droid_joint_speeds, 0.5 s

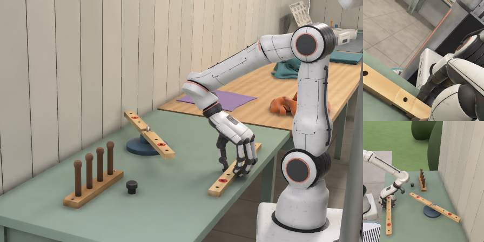R joints 27 -4 127 -45 115 132, 267 -158 822, 0 0 -100, -97 25 0, 34, tips 21 34 177, 30 89 179, 6 90 178, -18 92 173, -40 84 155. Torso joints 326. Camera 226 1677 1548, 11 -95 -30, -99 -13 4

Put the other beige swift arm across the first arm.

[-0.01, -0.09, -0.09, -0.15, 0.24, -0.18, 0.89, 0.004, 0.060, -0.016, -0.001, -0.020, -0.010, 0.000, -0.014, -0.006, 0.000, -0.008, -0.002, 0.002, 0.003, 0.000, 0.001]
